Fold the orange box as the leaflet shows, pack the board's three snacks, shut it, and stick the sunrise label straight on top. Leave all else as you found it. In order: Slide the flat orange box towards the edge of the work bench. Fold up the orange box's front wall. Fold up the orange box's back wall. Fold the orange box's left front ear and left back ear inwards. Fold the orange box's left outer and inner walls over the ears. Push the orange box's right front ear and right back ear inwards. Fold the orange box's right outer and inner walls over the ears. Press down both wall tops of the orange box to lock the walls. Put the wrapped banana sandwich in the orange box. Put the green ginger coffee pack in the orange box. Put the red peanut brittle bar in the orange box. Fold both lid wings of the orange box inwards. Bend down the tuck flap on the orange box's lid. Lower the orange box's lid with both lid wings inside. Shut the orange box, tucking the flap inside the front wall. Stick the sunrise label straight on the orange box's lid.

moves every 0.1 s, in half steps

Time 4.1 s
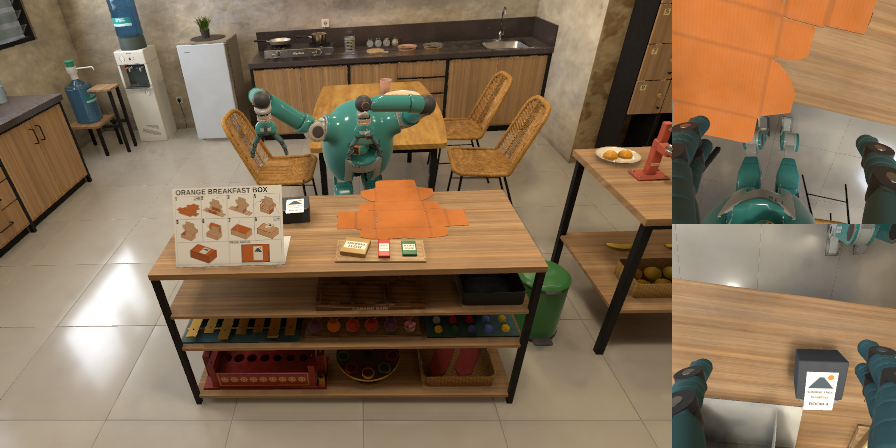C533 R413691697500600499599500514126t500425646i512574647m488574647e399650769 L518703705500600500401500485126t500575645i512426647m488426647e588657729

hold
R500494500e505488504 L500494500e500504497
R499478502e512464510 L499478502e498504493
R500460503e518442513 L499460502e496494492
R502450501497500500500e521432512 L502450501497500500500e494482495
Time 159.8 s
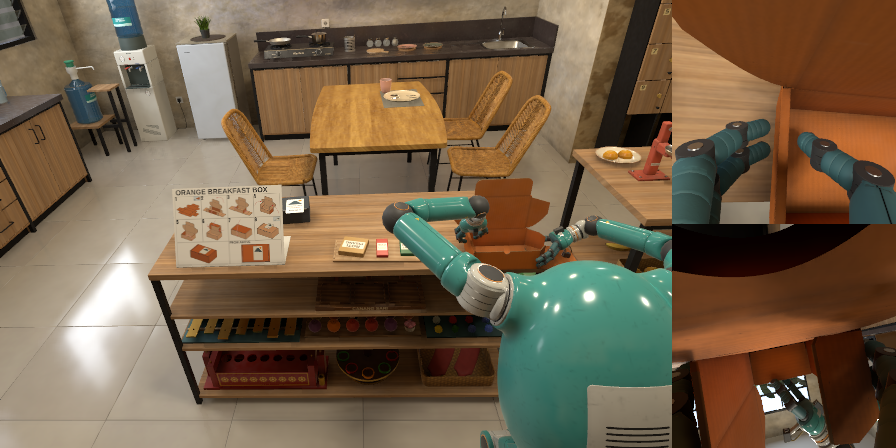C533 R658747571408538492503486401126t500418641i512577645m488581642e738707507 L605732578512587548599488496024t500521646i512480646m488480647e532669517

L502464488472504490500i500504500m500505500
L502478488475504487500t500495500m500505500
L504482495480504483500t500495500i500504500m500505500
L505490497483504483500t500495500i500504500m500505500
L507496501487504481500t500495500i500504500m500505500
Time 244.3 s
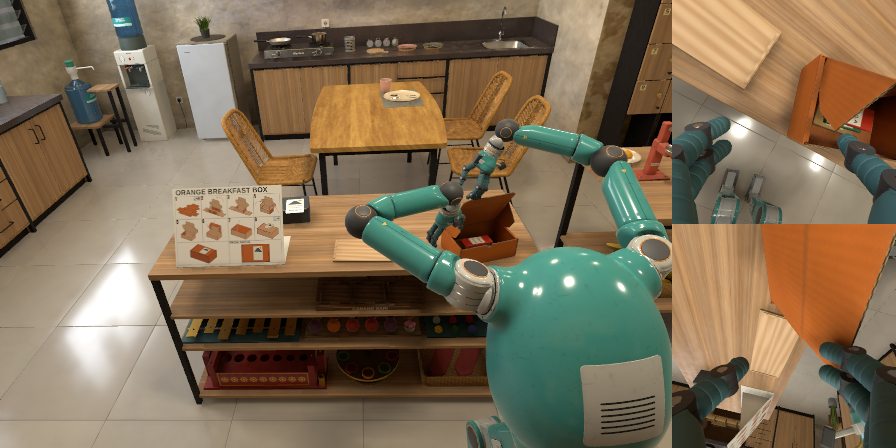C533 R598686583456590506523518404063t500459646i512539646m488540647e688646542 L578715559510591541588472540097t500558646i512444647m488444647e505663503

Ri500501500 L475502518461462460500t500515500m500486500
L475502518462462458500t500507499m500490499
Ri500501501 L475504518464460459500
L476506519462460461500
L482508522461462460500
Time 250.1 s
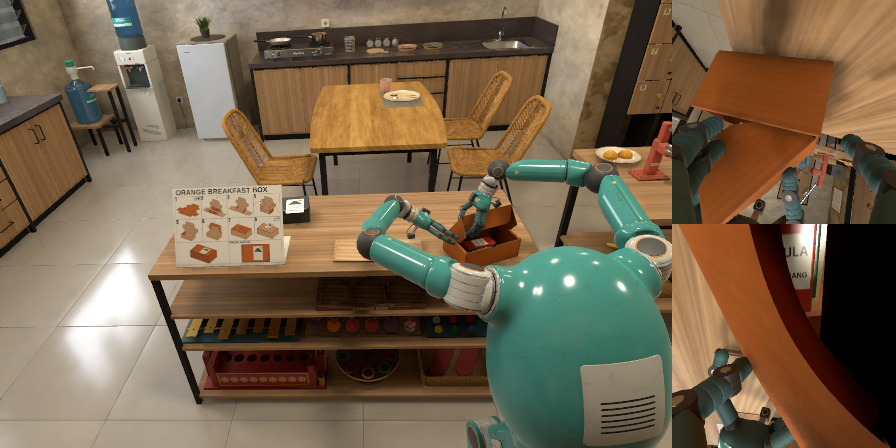C533 R599722578459591493525504403059t500463645i512539647m488540647e690663548 L584731583582557497489521597102t500559646i512440647m488440647e512690514

L500502503500508526500t500497500m500505500
L500500503500508526500i500502499
L500500503501508527500i500503500m500504500
L500500503501508527500t500492500i500504500m500504500
L502500501500508526500t500497500i500504500m500504500
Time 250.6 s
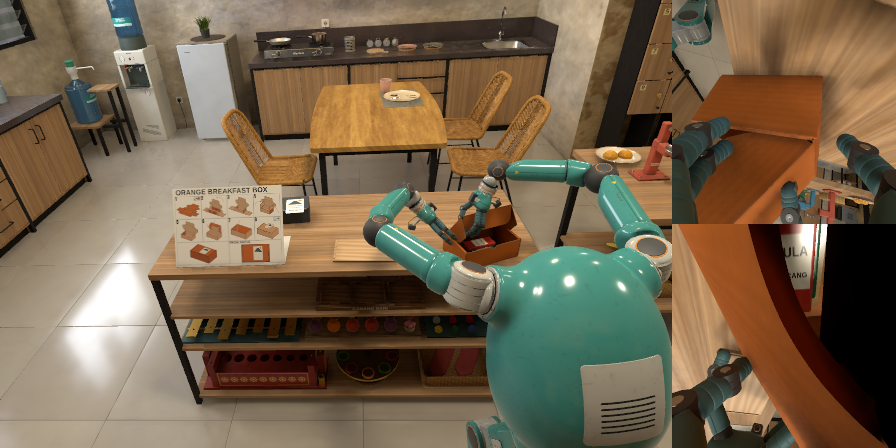C533 R599722578459591493525504403060t500463645i512539647m488540647e690663548 L584731583567573492491519598095t500557646i512444647m488446647e518682519

R500506500 L502500501500508526500t500490500i500510500m500504500
L500500503501508527500i500504500m500504500
L502500504501506521500i500504500m500504500
L500500503501504511500t500501500i500504500m500504500
Lt500501500m500504500
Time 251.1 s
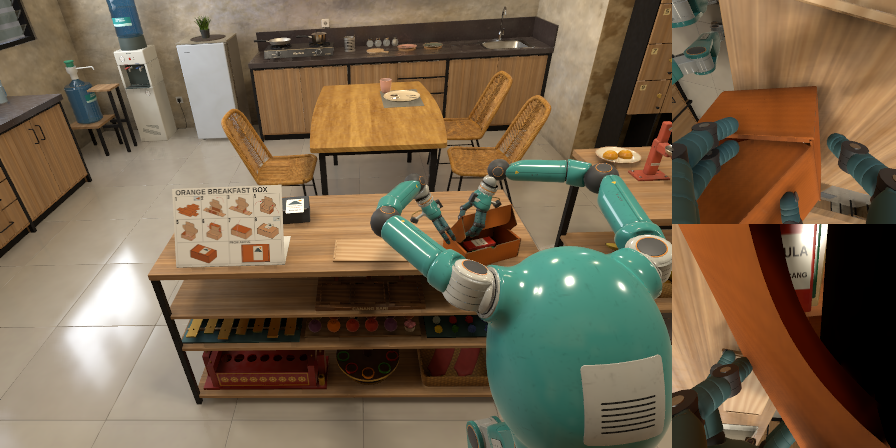C533 R599722578459591493525504403060t500463645i512539647m488540647e690663548 L584731584551585489494517598080t500549646i512452647m488451647e523677523

Lt500499500
Lt500499500
Lt500489500i500508500m500509500
L503502500500498500500t500497500i500502500m500503500
L506504499500496500500t500494500i500505500m500506500
L507506501500494500500t500500499i500501500m500501500
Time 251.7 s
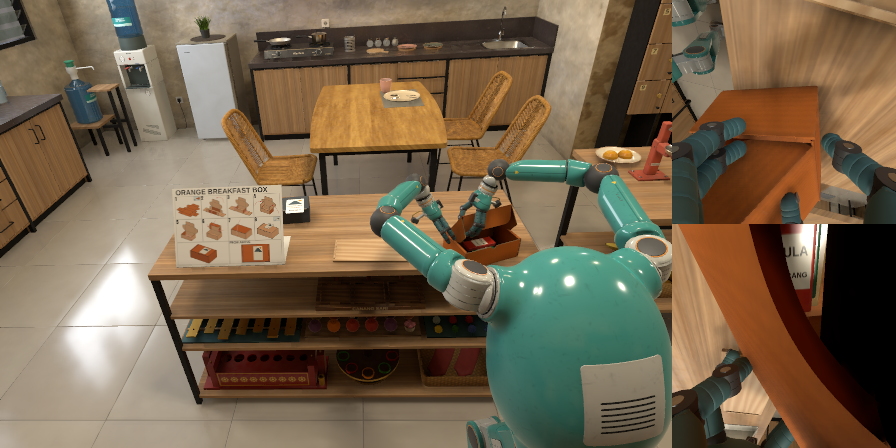C533 R599722578459591493525504403060t500463645i512539647m488540647e690663548 L585732584551585489492517598068t500543646i512458647m488458647e523677523

L506506502503494500500t500495499i500505499m500504499
L506508502503496500500t500499500i500501500m500501500
L506510502
L504508501t500502500
Lt500501500i500499500
hold
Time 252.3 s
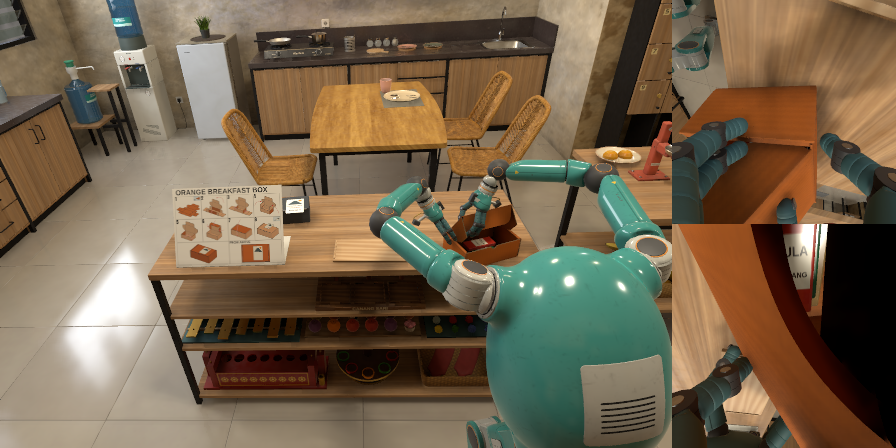C533 R599722578460591493525504403060t500463645i512539647m488540647e690663548 L586733584552585492489516598065t500542645i512460647m488459646e523677523

hold
R502492494484494494500
R503478490474490491500
R503484484481490495500
R505496481493492499500 L500504500502500501500
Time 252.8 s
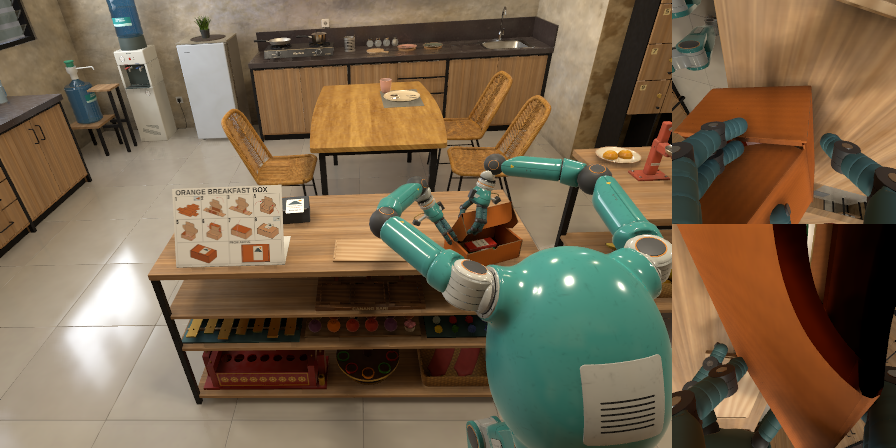C533 R600719576464591481530492405065t500459646i512540647m488540647e686664548 L586733584552585491490516598067t500542645i512459647m488455647e523677523

R506502484i500498500 L500504500m500505500
Rt500510499i500497499m500497499 Lm500507500
Rt500511499i500496500m500496500 Lm500508500
Rt500513499 Lm500509500
Rt500512499m500496500 Lm500511500
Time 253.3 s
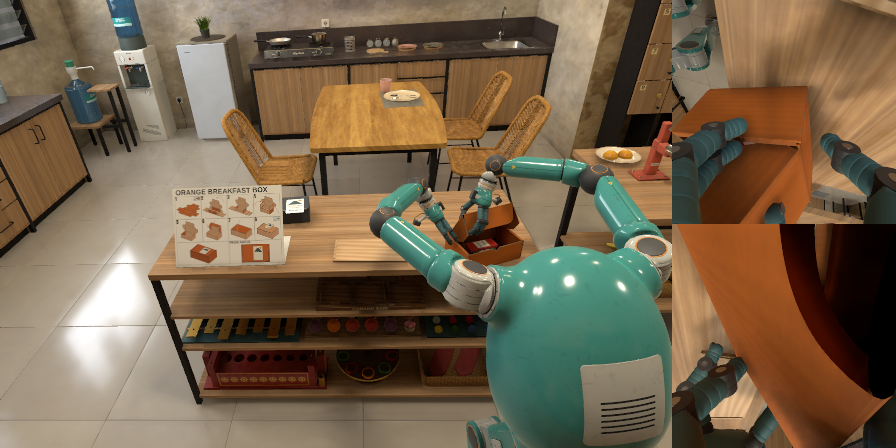C533 R601719575464591480531492405064t500458646i512539647m488539647e687664548 L586733584552585491490516598068t500542645i512459647m488454647e523677523

Rt500510499m500497499 Lm500512500
Rm500498499
R498504496502498501500t500508500i500499500m500499500 Lm500513499
R498508499509500502500 Lm500514499
R498512499515500504500t500507500 Lm500515499
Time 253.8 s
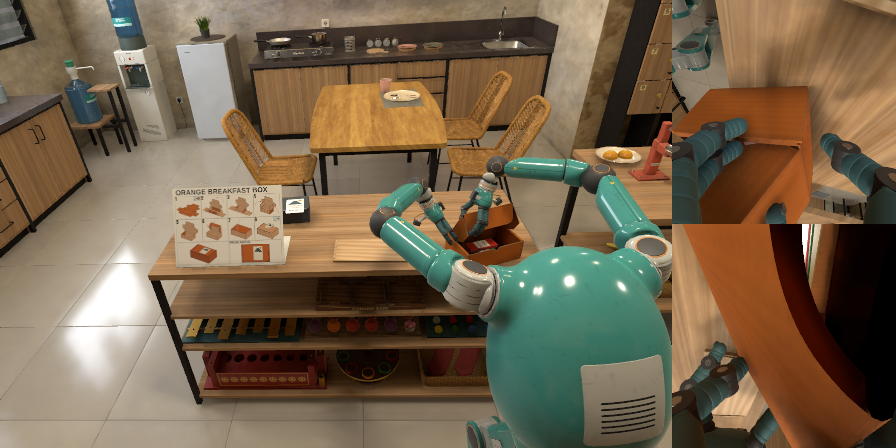C533 R601720575462591485531497405062t500460646i512539647m488540647e688664548 L586733584552585491490516598068t500542645i512459647m488455647e523677523

R499516494516500506500i500500499 Lm500516499
R501518493516500506500i500501500 Lm500516499
R502518491517500504500 Lm500514499
R502516491515500504500
R501512496t500503500
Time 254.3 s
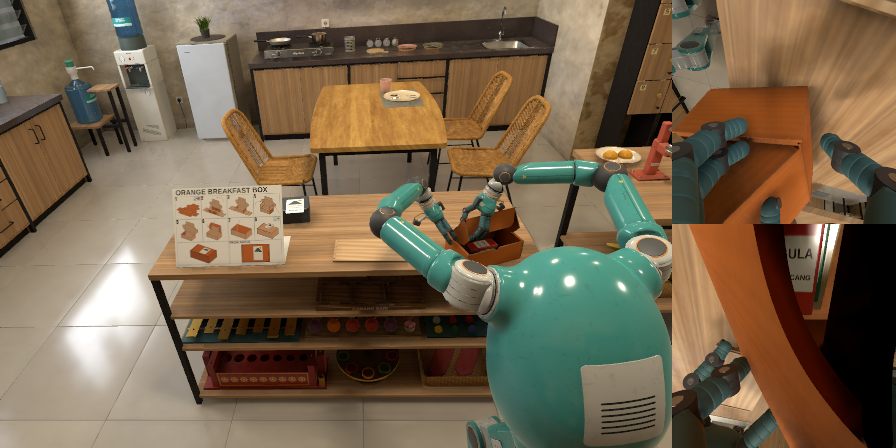C533 R601722574457590499530513406062t500461646i512539647m488540647e695662547 L586733584552585491490516598065t500542645i512459647m488461646e523677523

hold
hold
L500502500502500501500t500499500i500501500m500511499
L500498497500502500500t500501500i500499500m500509500
L502498491m500507500
L506500487502500501500m500502500
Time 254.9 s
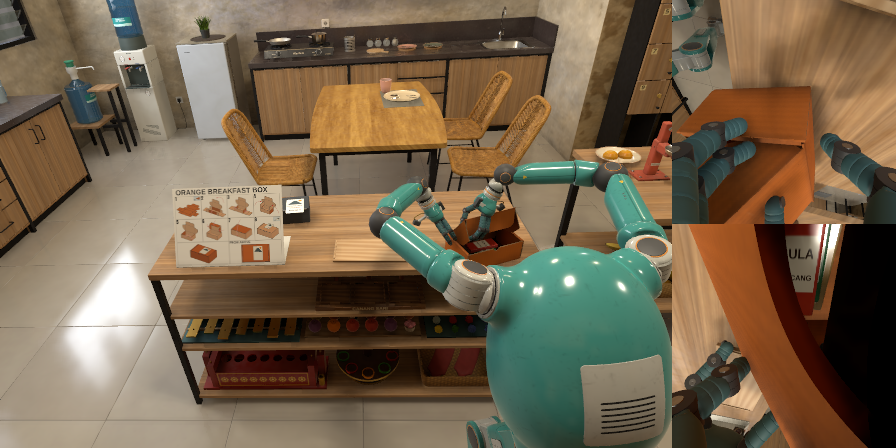C533 R601723574457590499530513406062t500461646i512539647m488541647e696662547 L586733582552585491491516598061t500542645i512459647m488468646e522677522

L507504488m500498500
R503508500 L505508494503500503500m500494501
R516506503494500498500 L503508497m500492501
R532502508490498497500 Lm500489502
R541498513487500494500 L500508500500500500500m500488502
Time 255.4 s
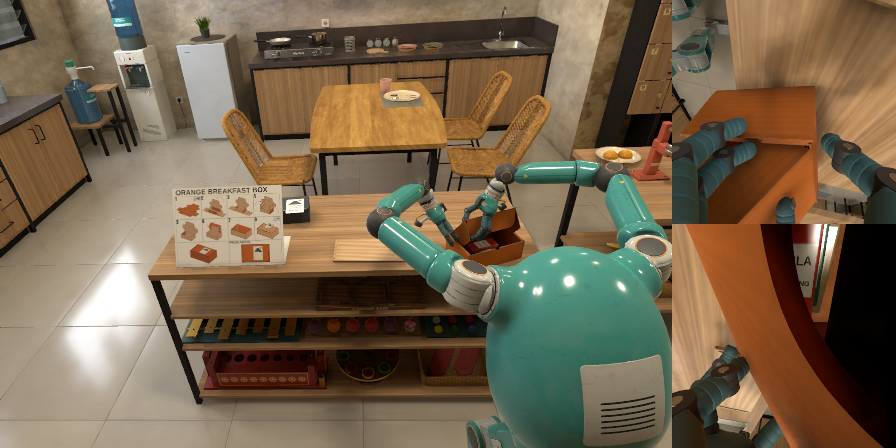C533 R604723574458591496531510406063t500460646i512539647m488541647e697663547 L587733581551586492491514598063t500542645i512459647m488467646e521677521

R541494513482500493500 L500508500m500488502
R535494508482500493500 Lm500490501
R526494503484500494500 Lm500497500
R513496497485500496500 Lm500501499
R502498491490500497500 Lm500503499
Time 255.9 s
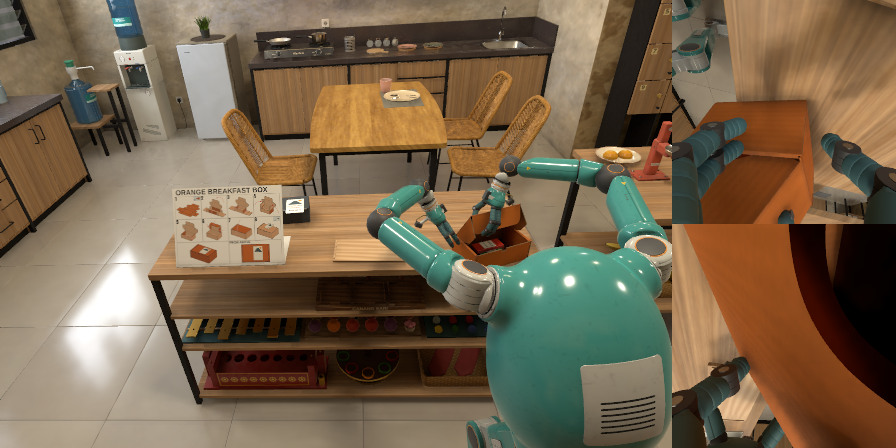C533 R612721576463591483531495405063t500461646i512539647m488541647e698664547 L587734581551586492491515599068t500543645i512459647m488456647e521677521

R496500492
hold
hold
hold
L506486484516496493500t500509500i500491500m500492500
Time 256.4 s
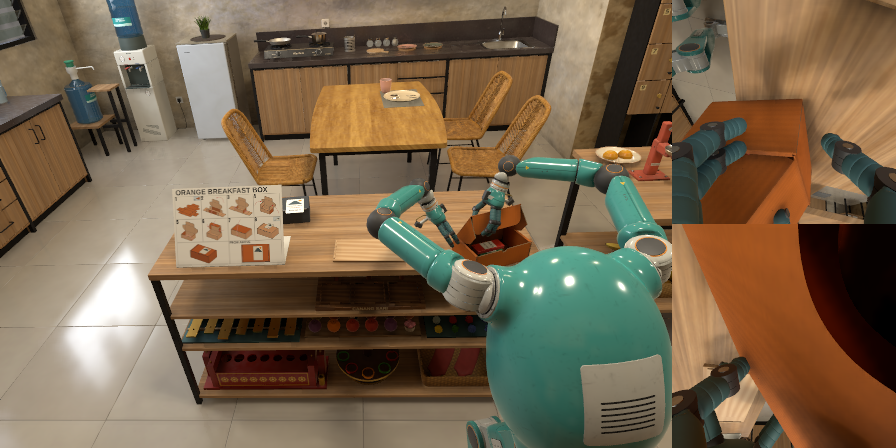C533 R611721575463591481531493405063t500461646i512540647m488541647e697664547 L587734581552585494490513599067t500543645i512459647m488458646e521677521

L510472466530492486500t500513500i500487500m500488500
L510466456535490483500
L513466459537490481500
L513466462537490481500
L515468463535490483500t500499500i500501500m500501500
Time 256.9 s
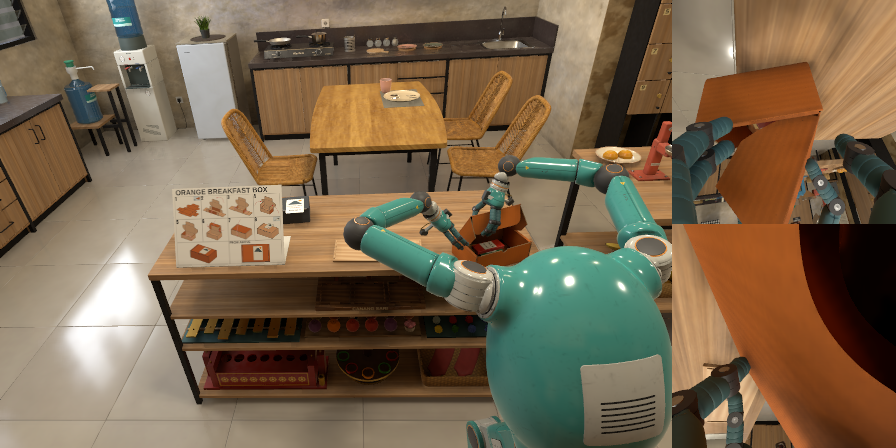C533 R611721575463591481531493405062t500461646i512540647m488541647e697664547 L591725572562574524482484597092t500555645i512446647m488447646e503673504

L520472470528492485500
L527482480520496488500e487484479
L535492498511498493500e508490509
L539498512
L527504512
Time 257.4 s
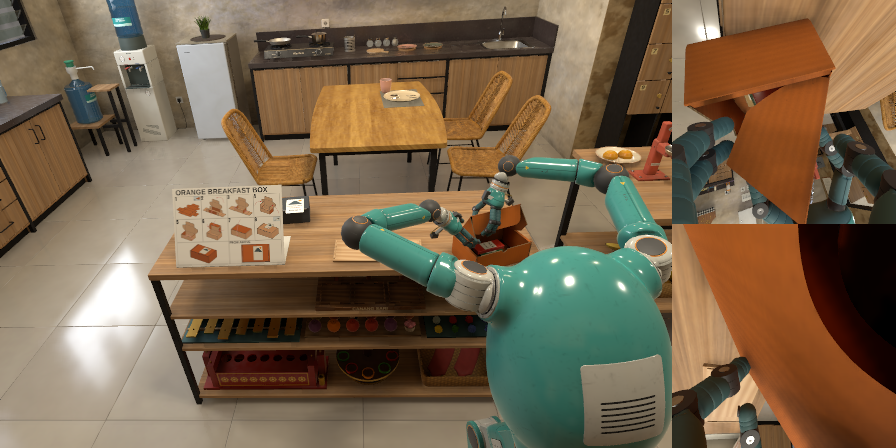C533 R611721575463591481531493405062t500461646i512540647m488541647e697664547 L600720569567563538476470592089t500554645i512447647m488448646e502670501

hold
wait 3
L500500500
Lt500492500i500508500m500509500
Lt500488500i500511500m500512500
Li500511500m500512500
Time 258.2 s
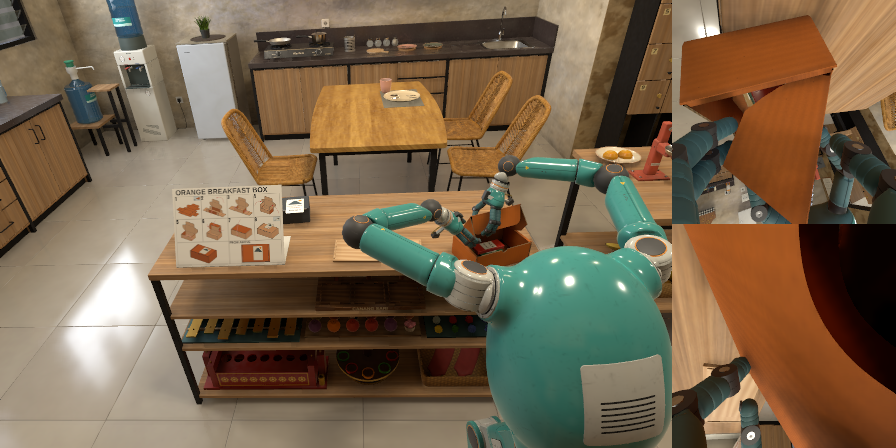C533 R611720575463591481531493405062t500461646i512540647m488541647e697664547 L600720569567563538476470592077t500548646i512453647m488454646e502671503

Lt500493500i500511500m500510500
Lt500496500i500499500m500505500
Lt500496500i500497500m500504500
R501502498 Lt500504500i500503500m500502500
Lt500498499i500509499m500507499
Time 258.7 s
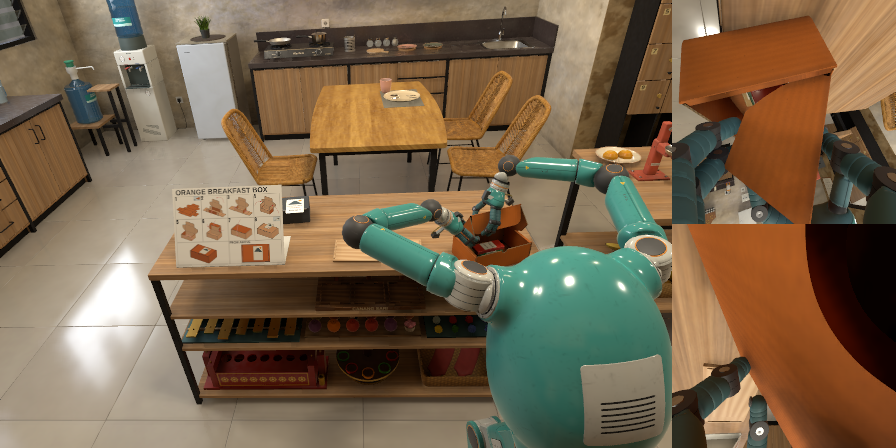C533 R611720575463591481531493405062t500461646i512540647m488541647e697664547 L600720569567563538476470592066t500541646i512455647m488461646e502671502

Lt500491499i500515499m500512499
Lt500488498i500514498m500512498
Lt500484498i500517498m500514498
Lt500483498i500517498
L500500500t500482497m500511499
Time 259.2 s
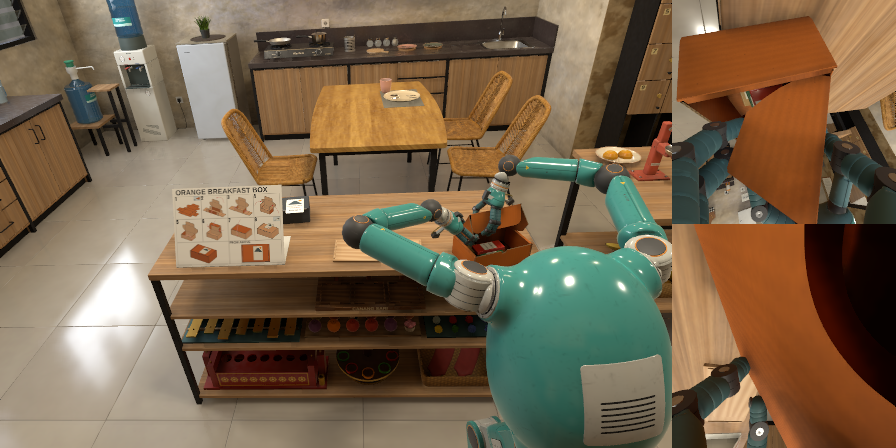C533 R611720575463591481531493405062t500461646i512540647m488541647e698664547 L600720569567563539475470592058t500541645i512462646m488470645e502671502

Li500514498m500508499
Lt500486498i500511498m500506500
Lt500488499i500509499m500504501
Lt500490499i500507499m500502501
Lt500491499i500506499
Lt500492500i500505500m500502500
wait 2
R499504507503500500500 L498502506502502501500t500486498i500509499m500506499
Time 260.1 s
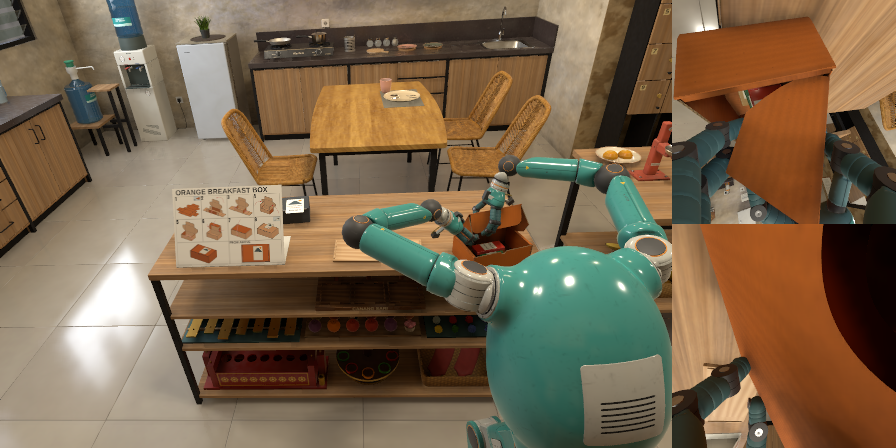C533 R611720575463591481531493405062t500462646i512540647m488541647e698664547 L600720569567563539475470592058t500541646i512463647m488469646e502671502

R497506516504502501500 L497504516506504502500t500482497i500512498m500509498
R494508526509506502500 L493508528509506502500
R493508533512508502500 L492510535510508503500t500481497i500515498m500511499
R492506538512506502500 L490512541510508503500m500508499
R491506542509506502500 L490512544509510502500t500486498i500510499m500505500
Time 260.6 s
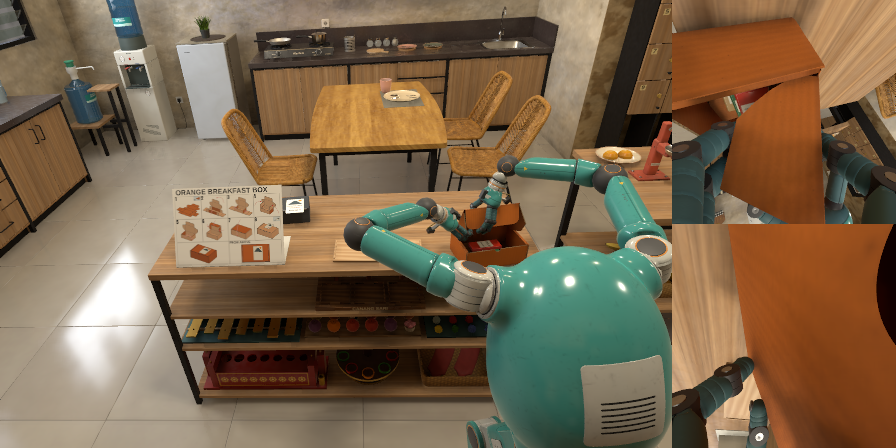C533 R609721582461592492526502404059t500464646i512540647m488540647e696664547 L598721578568561541481461590047t500536645i512469646m488477645e503674504

R492506540505506504500t500495500m500499500 L491512539503510503500t500491498i500505499m500500501
R495506537502506501500 L492512532499508502500t500495499i500503499m500496501
R498506524 L495512519t500498500i500502500m500495501
Lt500499500i500501500m500498500
Rm500501500 Lt500497500i500502500m500501500
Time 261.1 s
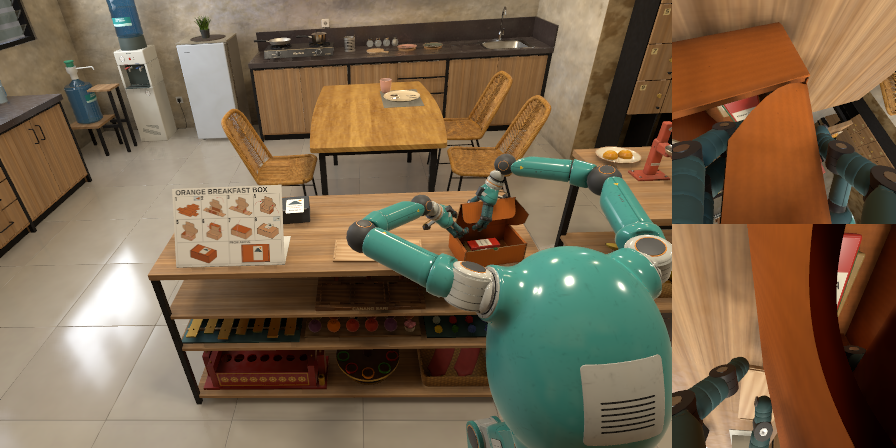C533 R608722588461592494523504403063t500459646i512540647m488540647e693665548 L596722584569561539484460591047t500535645i512469646m488473646e505678507

Lt500499501i500497501m500493501
hold
hold
R499500502t500496500i500503500m500503500 Lm500497500
R500498500i500505499m500504500 Lt500498500
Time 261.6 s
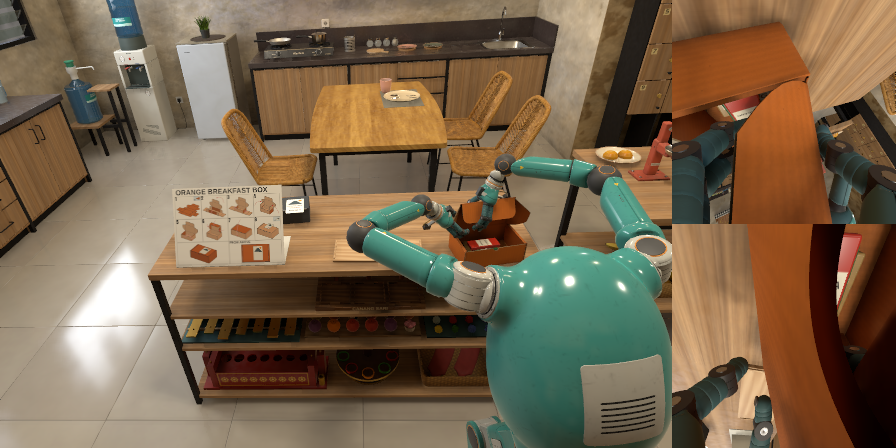C533 R608722588461592494523504403065t500459646i512541647m488541647e693665548 L596722584569561538485460591052t500536646i512467647m488467647e505678507

R498496499t500494500i500508499m500506500
R498496499m500504500
R500494497t500494500i500508500m500507500
R500494497i500506500 Lt500498500
R500494497t500494500i500508500m500508499 L500500500
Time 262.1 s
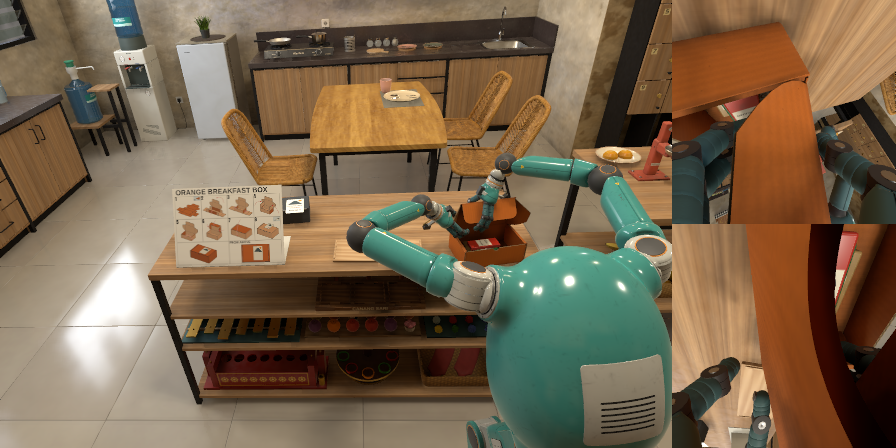C533 R608721588460592494523504403083t500451646i512552646m488550647e693665548 L596722584569561538485460590051t500535646i512467647m488467647e505678507

R501494496m500506499
R501492496t500494500i500506500m500508499
R502492494i500503500m500505500 Lt500498499
R501490493t500495499i500503500
R501490493t500496499
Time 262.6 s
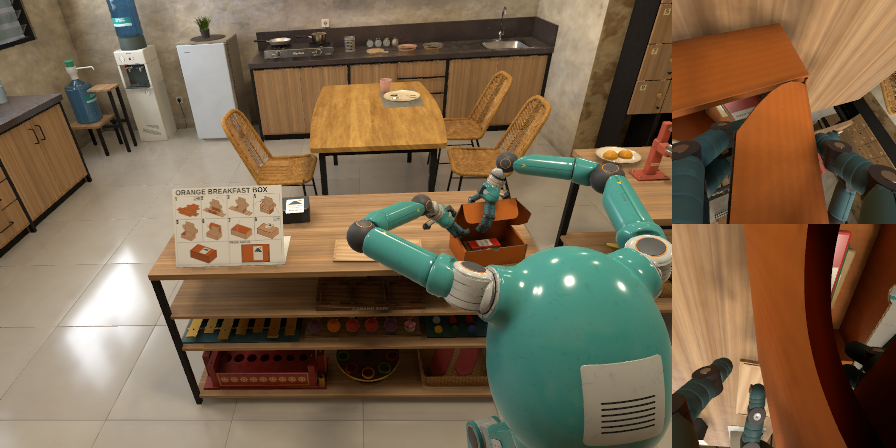C533 R609719586460592494523504403100t500443646i512562645m488559646e694664547 L596722584569561538485460591050t500534645i512467647m488467647e505678507

R500488490t500495500i500502501m500501501e508482494
R502488488t500495500m500502500e507484495
R503484484t500496500i500501501m500502500
R504480480t500496500m500503500 Lt500499500
R504474477i500500501
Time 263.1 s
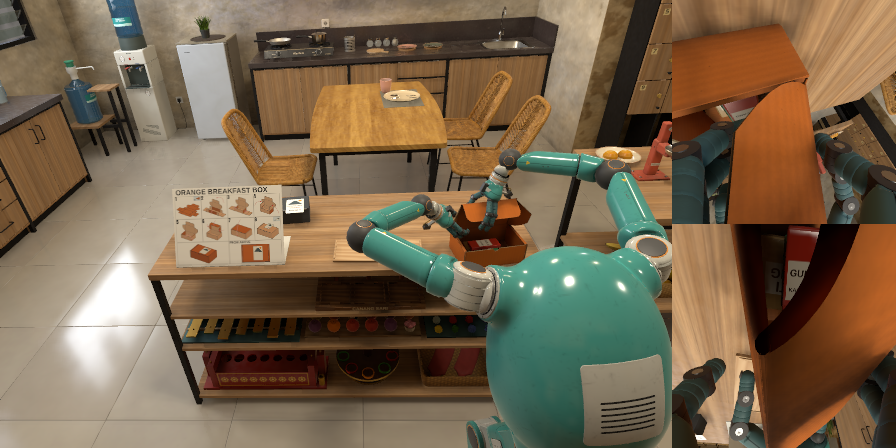C533 R609714582460592495523504403110t500437645i512565646m488562647e697660546 L596722584569561538485460591050t500534645i512467647m488467647e505678507

R504470477i500499501
R502466478
R503464481i500498500
R502478488
Lt500500501
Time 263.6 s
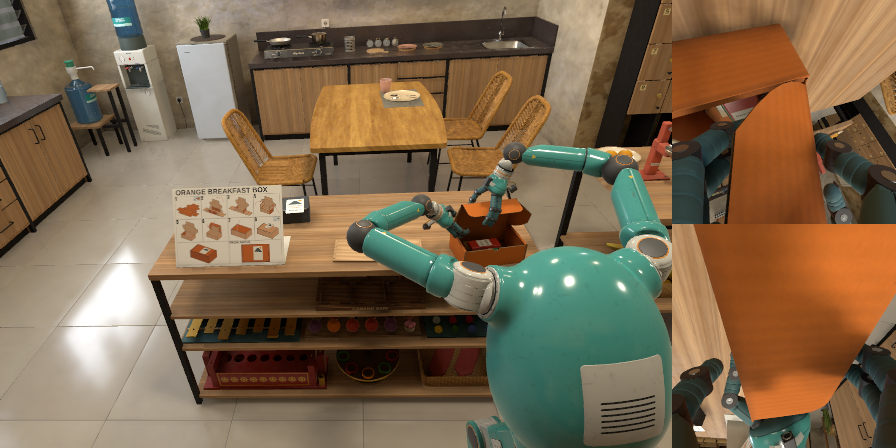C533 R610707577460592495523504403111t500436645i512563647m488563647e700655544 L596722584569561538485460591050t500534645i512467647m488467647e505678507

Lt500500501
R500500500 Lt500501500
R507500501
R545496506
R584494512t500501500m500499500
R602494515i500499500
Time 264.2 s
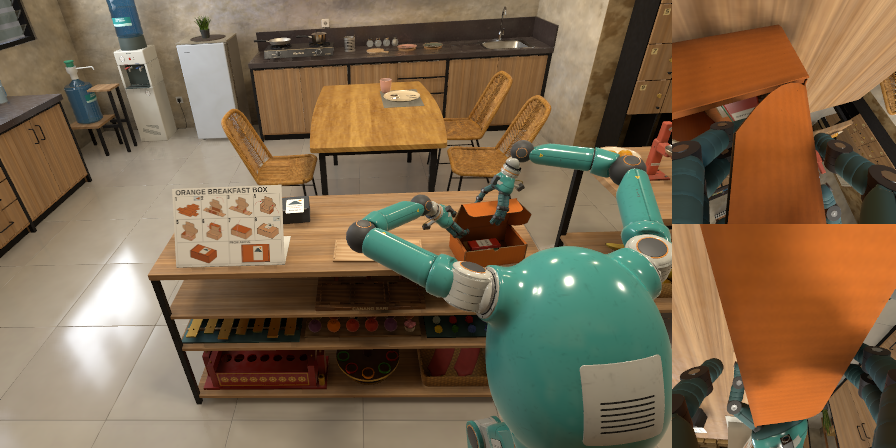C533 R619706578460592495523504403110t500436645i512563647m488563647e707655542 L596722584569561538485460591051t500535646i512467647m488467647e505678507

R602494515i500500499
R597494515500498503500t500505501i500496501m500496501e567500470
R590496517502494504500t500503500i500497500m500497500
R580500517503488505500t500504500i500495500m500496500
R571502518506484508500t500503501i500496501m500497501
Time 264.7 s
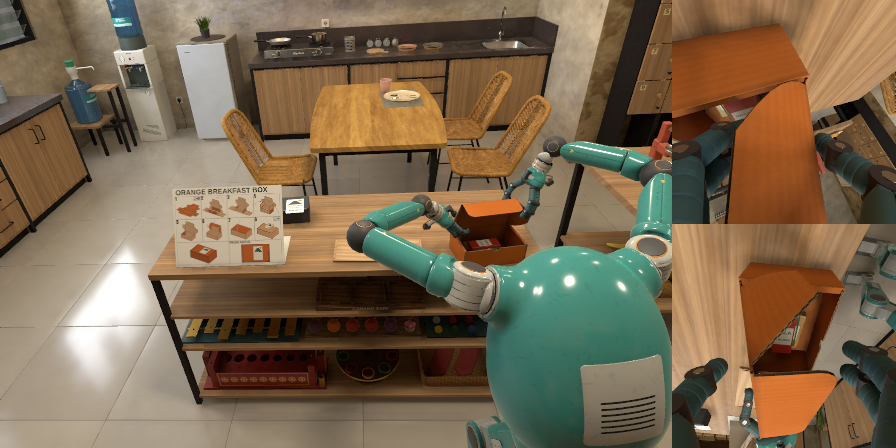C533 R645705583458590494527506404102t500440646i512559647m488559647e724657535 L596722584569561538485460591051t500535646i512467647m488467647e505678507

R564502520507482511500t500514501i500489501m500489501
R557502522507482511500t500504500i500496500m500496500
R547504521508482512500t500506499
R540506520508482512500i500498499m500498499
R532506521507482511500t500505499i500497499
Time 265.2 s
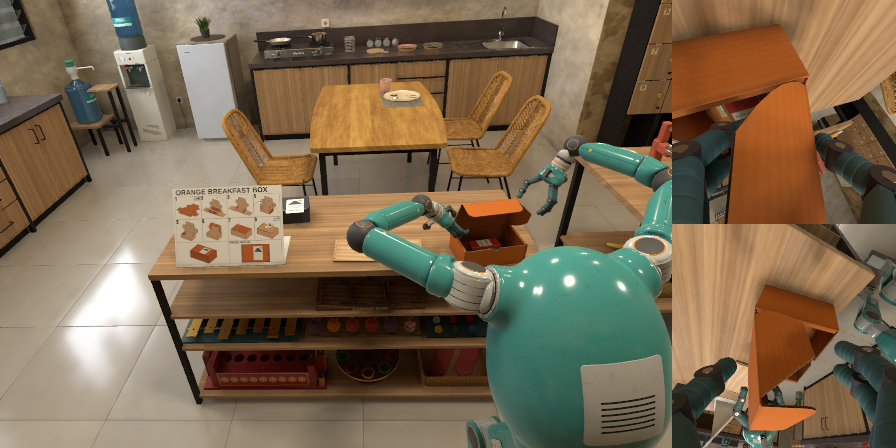C533 R659706588449586492542517411087t500448646i512553647m488553647e732662531 L596722584569561538485460591051t500535646i512467647m488467647e505678507

R521506522507482511500t500507500i500492500m500493500
R509506523508482512500t500501500i500497500m500497500
R504508524508482512500t500509500i500491500m500491500
R499508523507482511500t500502500i500495500m500494500
R495508522507484511500t500508500i500492500m500488500
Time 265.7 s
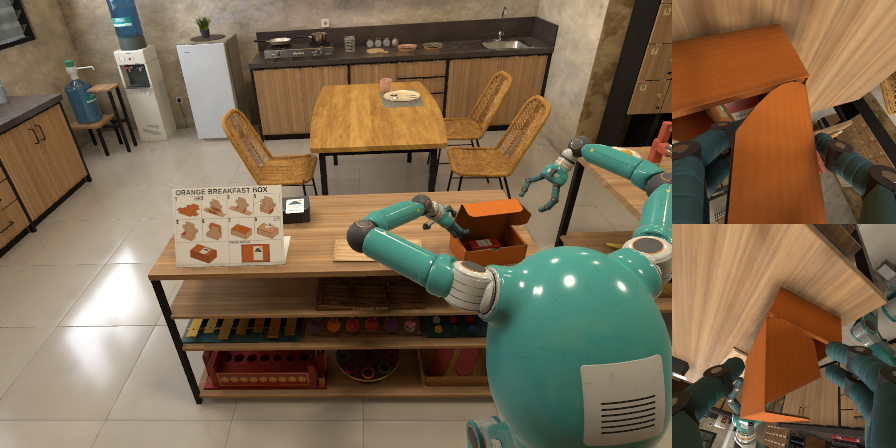C533 R662707594443581489553526420073t500455646i512545647m488546647e729667534 L596722584569561538485460591051t500535646i512467647m488467647e505678507

R487508518506488508500t500506500m500495500
R480510512505492504500t500510500i500491500m500492500
R469508506502496501500t500504500i500495500
R465508502t500505500i500495500m500495500
R476504501t500504500i500495500m500495500
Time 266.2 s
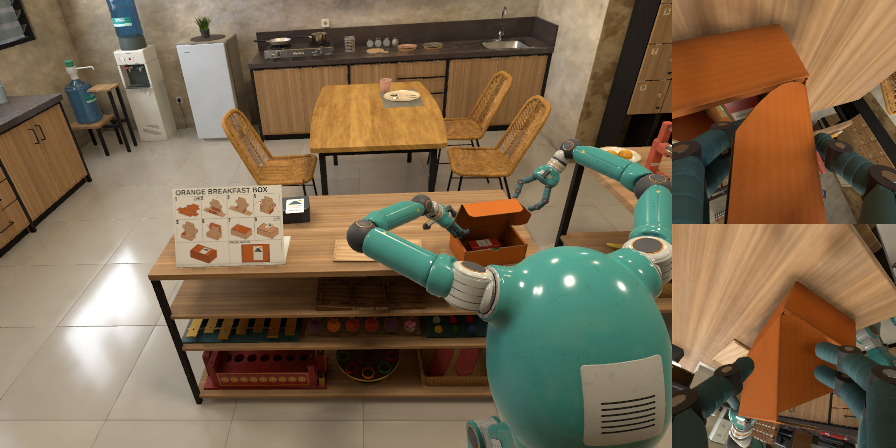C533 R656710597440579486559532426054t500464646i512536647m488535647e724670538 L596722584569561538485460591051t500535646i512467647m488467647e505678507

Rt500508498i500494499m500495499
R500500500t500502500i500497500m500497500
Rt500508498i500494499m500494499
Rt500498500i500500501m500500501
Rt500498500m500501500
R499498504t500496501i500502500 L499500502t500508500i500491500m500492500
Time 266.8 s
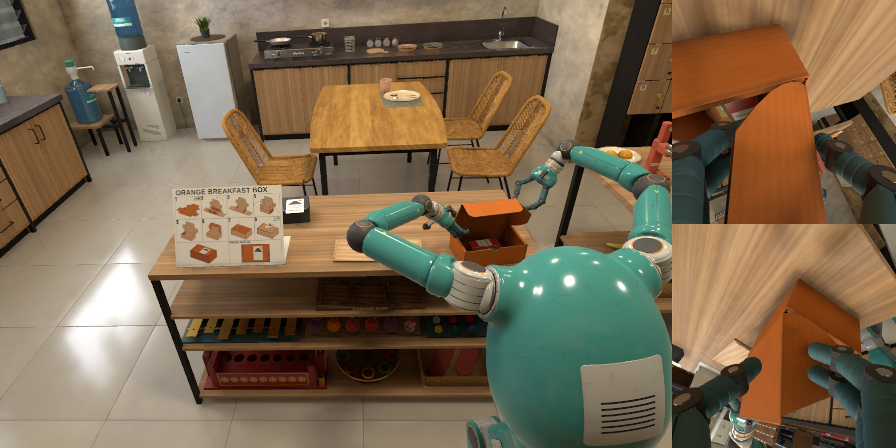C533 R655710597440579486559532426043t500470645i512530647m488530647e724670538 L596722584569561538485460591051t500535646i512467647m488467647e505678507

R498496512499500502500 L499500504t500513500i500487500m500487500
R496496517497500500500t500498501i500501500m500501500 L501500506
R496496517i500501500 L499500507t500507500
R496494517497500500500 L499500507
R496494517496500499500 L499500504
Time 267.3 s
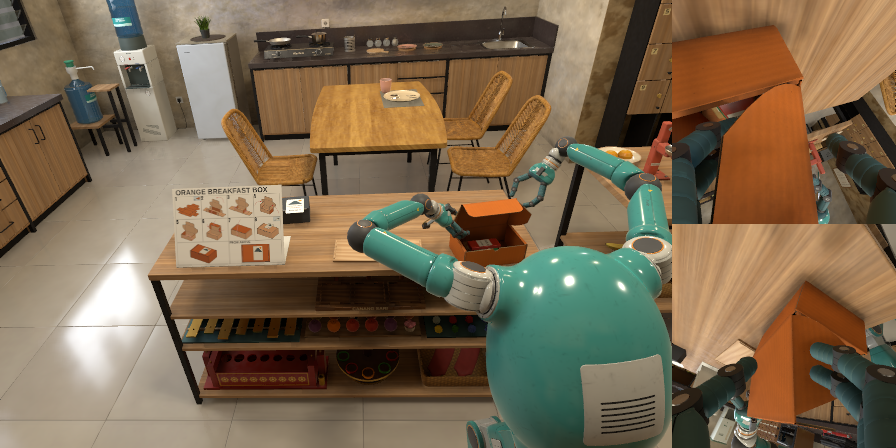C533 R654709601439578485558531425047t500467646i512531647m488531647e718670541 L596722585569561538485460590076t500547646i512455647m488454647e506678508

R496496515 L499500504
L501500506
L487496503
L464488496m500499500
L445484494500502503500t500499500i500501500m500501500
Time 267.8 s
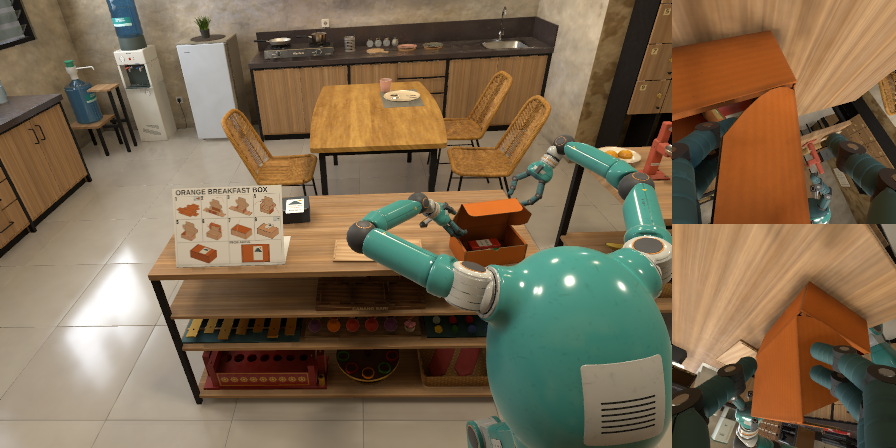C533 R653708603440578484559529424048t500467646i512532647m488531647e715670543 L594721586569561538485460591076t500548646i512454647m488454647e504678506

L441480496500508503500
L442482498496516507500t500497500m500502500
L442484504495526512500t500487499i500509499m500509499
L450482510496532515500t500479497i500516498m500515498
L462480518494532516500t500471494i500523497m500523497
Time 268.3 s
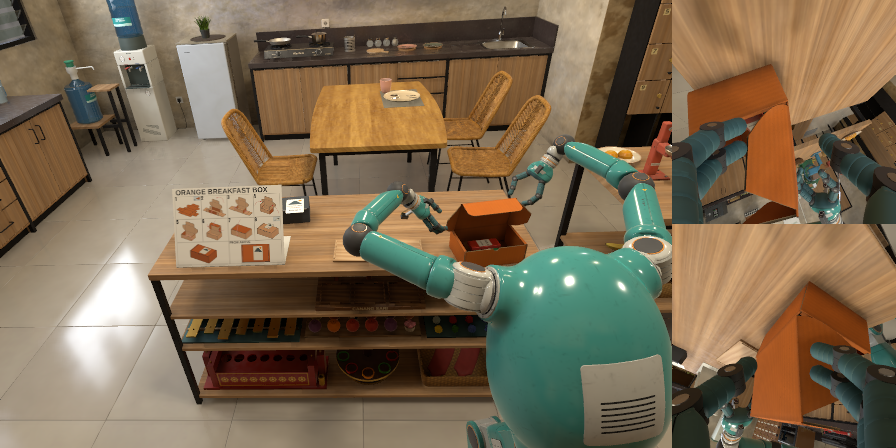C533 R653708603440578484559529424048t500467646i512532647m488531647e715670543 L577716586569568524505462593058t500536645i512462646m488461646e503678505

L478478526494532516500t500476494i500521497m500521497
L493478530494532516500t500509502i500496501m500497501
L507478532496528515500t500515504i500492502m500492502
L517478532495522512500
L530480527496514507500t500505501i500497501m500497501
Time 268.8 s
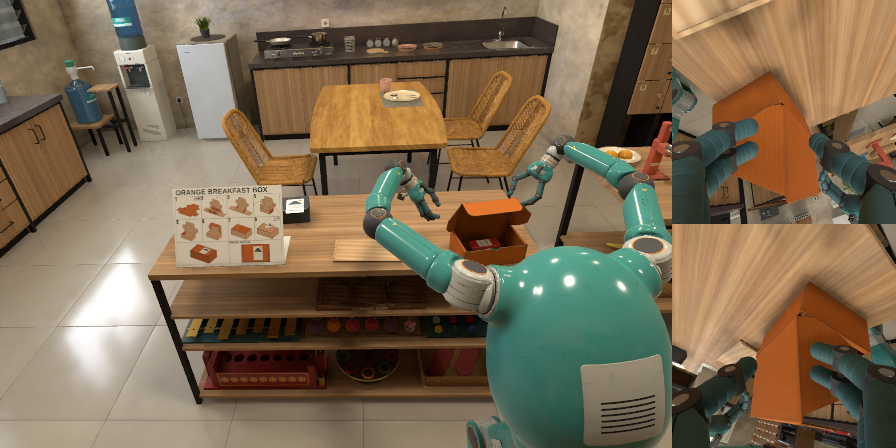C533 R653708603440578484559529424048t500467646i512532647m488531647e715670543 L575711592564576504532468589045t500531645i512469646m488469646e520675520

L543484520499506504500
L537490512
L519496505
hold
hold
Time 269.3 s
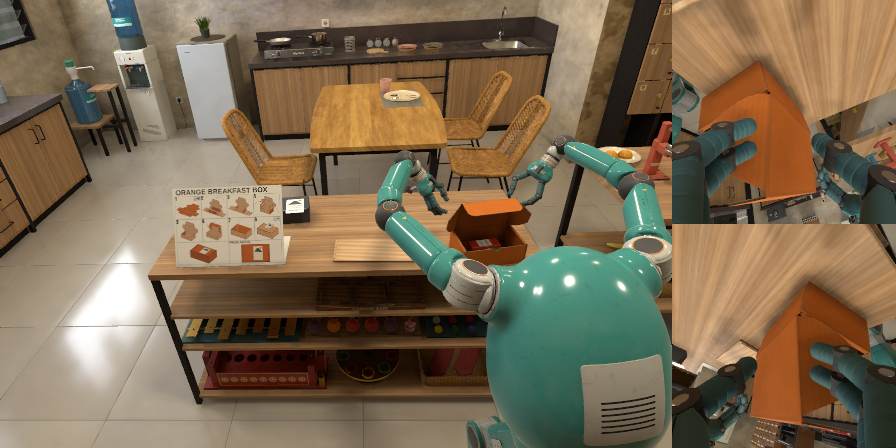C533 R653708603440578484559529424048t500467646i512532647m488531647e715670543 L582708596562578500537470588049t500534645i512468647m488468647e527673525

hold
R502506478504500501500 L507506479506502499500
R502512460509500502500e561494470 L512512461510502500500i500501500
R499510457507502501500e553492471 L516510459t500496500i500503500m500503500e457494470
R491508467e531494481 L518508468t500500501i500501500m500501500e477492481
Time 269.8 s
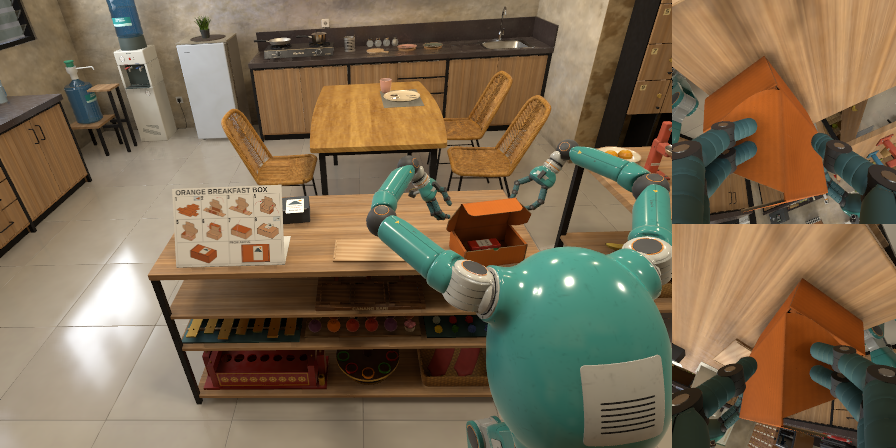C533 R653710597440579487558533426048t500467646i512532647m488531647e724669538 L585710590562578503538467586048t500533645i512468647m488468647e520674520

R485506477 L522504479t500500501
R483510480497500500500t500501500m500499500 L523510485497500500500t500499500i500501500m500501500
R480504483497500500500i500499500 L525504489497500500500t500499500i500501500
R476504485497498500500i500499500 L526504490
R475504487t500505499i500496500m500497500 L526502493498500499500t500496499i500503499m500503499
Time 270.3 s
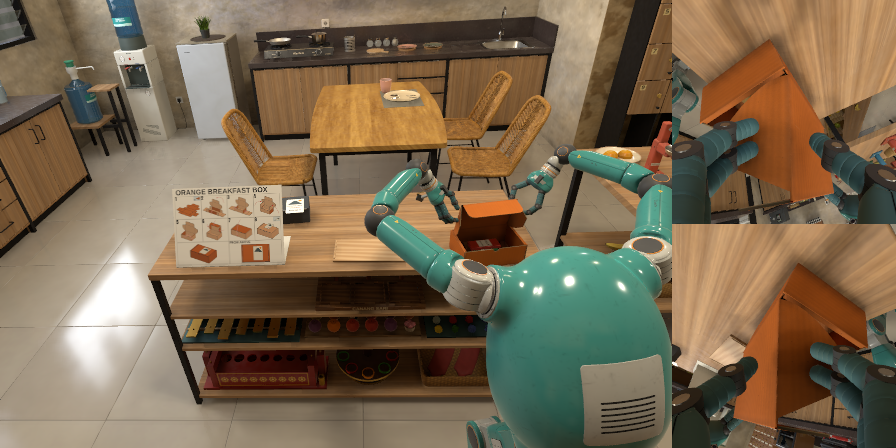C533 R649711592439578487558532425047t500468646i512531647m488531647e726669537 L591711586562579502538468587045t500532646i512470647m488469647e519673520

R478502489t500510498i500493499m500493499 L524502496t500499500i500501500m500502500
R487500494t500514496i500490498m500490498 L515500497
Rt500498500i500501500m500500501
Rm500502501
hold
